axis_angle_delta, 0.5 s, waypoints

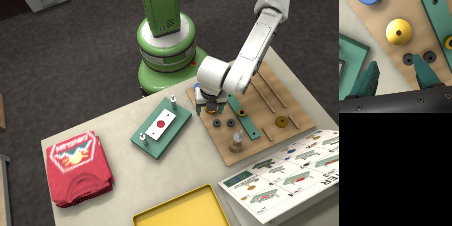R 762 -27 885, 0 0 -100, 26 96 0, 64. Base. Camera 1125 -199 1660, -46 4 -89, 28 95 -10

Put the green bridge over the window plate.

position: 1.5 12.1 -2.9; rotation: 0.00 -0.01 1.00 21.8
base: 0.0 0.0 0.0
